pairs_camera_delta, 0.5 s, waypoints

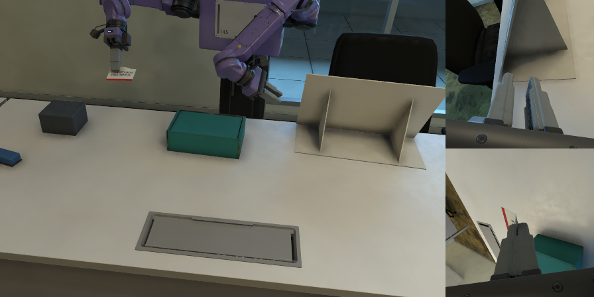R -356 -269 1353, 1 99 -12, 14 12 98, 0. L 180 -169 1347, 80 45 40, -21 83 -51, 18. Base. Camera 1483, 4 -84 -55

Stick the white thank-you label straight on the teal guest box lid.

R: position x=+133 y=+22 z=-21 rotation rx=-2.4 ry=+0.5 rz=+0.7 grip=-1 | L: position x=-79 y=+10 z=-33 rotation rx=-4.4 ry=-19.2 rz=+17.0 grip=-3 | base forward=+0 left=+0 turn_left=+0.0
